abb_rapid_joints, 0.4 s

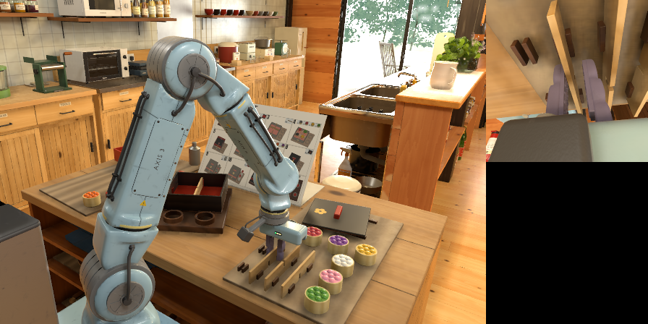R joints 24 16 0 130 -11 39 -34, 388 -145 35, 0 -1 -100, 1 -100 1, 16. Torso joints 402. Base. Camera -305 -529 563, 77 53 -36, 57 -82 2
MoveAbsJ [23.9,15.5,0.3,130.5,-11.0,39.5,-33.7], vmax, fine, tool0;
g_MoveTo 16.0;
Set_torso [401.7];
Set_base [0.0,0.0,0.0];

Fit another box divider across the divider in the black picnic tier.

MoveAbsJ [23.9,15.6,0.3,130.5,-11.0,39.4,-33.6], vmax, fine, tool0;
g_MoveTo 0.0;
